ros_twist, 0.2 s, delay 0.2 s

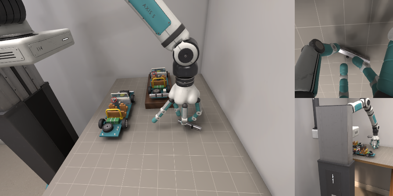R 669 -154 38, 0 0 -100, 46 -89 0, 36, tips 0 -26 147, 113 -37 129, 16 21 146, -16 21 147, -109 -35 133. Base. Camera 571 -560 406, -6 84 -55, 99 0 -11

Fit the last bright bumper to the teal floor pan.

twist: {linear: {x: 0.032, y: -0.023, z: 0.000}, angular: {x: 0.00, y: 0.01, z: -1.17}}
gripper: {position: 0.027}
thumb: {thumb_x: 0.000, thumb_y: 0.004, thumb_z: -0.005}
index: {index_x: -0.010, index_y: 0.005, index_z: 0.008}
middle: {middle_x: -0.006, middle_y: -0.011, middle_z: -0.003}
ring: {ring_x: 0.001, ring_y: -0.003, ring_z: -0.005}
little: {little_x: 0.007, little_y: 0.000, little_z: 0.007}
cmd_vel: {linear: {x: 0.000, y: 0.000}, angular: {z: 0.00}}
